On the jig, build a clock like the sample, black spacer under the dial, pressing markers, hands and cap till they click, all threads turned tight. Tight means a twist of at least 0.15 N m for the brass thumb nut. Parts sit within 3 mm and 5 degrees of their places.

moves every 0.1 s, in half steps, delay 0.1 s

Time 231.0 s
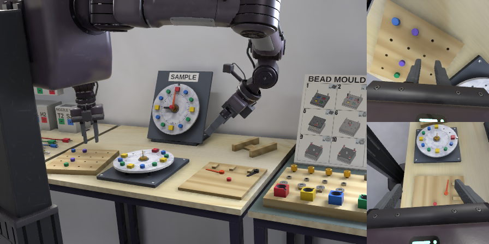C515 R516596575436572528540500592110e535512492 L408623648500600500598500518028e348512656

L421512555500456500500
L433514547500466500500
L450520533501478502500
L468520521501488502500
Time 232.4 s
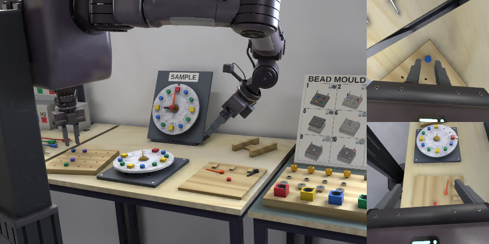C515 R516596575436572528540500592110e535512492 L389629662500600500587500550028e336508648

hold
L499514498
L499530498
L499528498
L499520498
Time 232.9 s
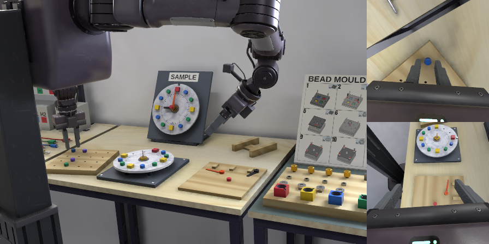C515 R516596575436572528540500592110e535512492 L389634662500600500587500550028e339509650

L499510498
hold
hold
L499498498500500500472
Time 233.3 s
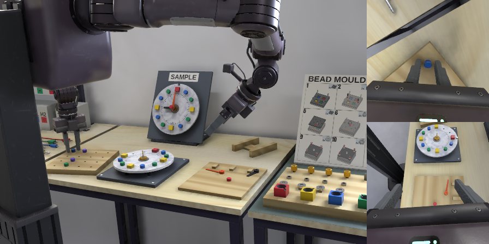C515 R516596575436572528540500592110e535512492 L389635662500600500587500550028e340510650

hold
hold
hold
hold
hold
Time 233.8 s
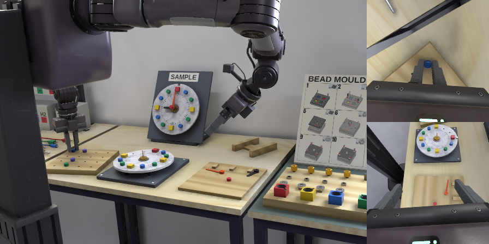C515 R516596575436572528540500592110e535512492 L389635662500600500587500550015e340510650

hold
hold
L500486497
L502470496
L512458490500504500500
